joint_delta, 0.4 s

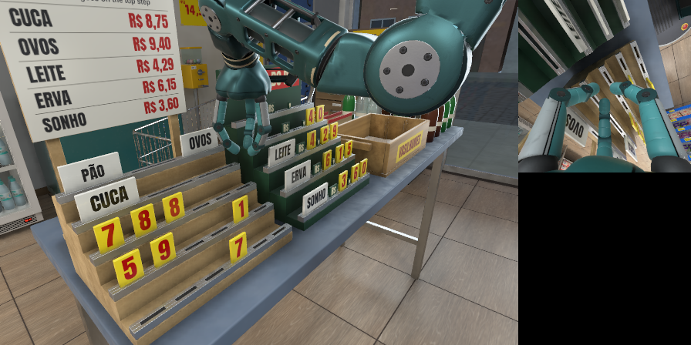R joints -4 15 101 -37 -94 -121, 493 -37 181, 5 -1 -100, -44 90 -3, 20, tips 0 -18 152, 16 9 153, -16 9 152. Torso joints 835. Camera 113 376 354, 60 -71 -38, -77 -63 -3

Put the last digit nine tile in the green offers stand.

R352499459457455633500t500500500i500500500m499500500
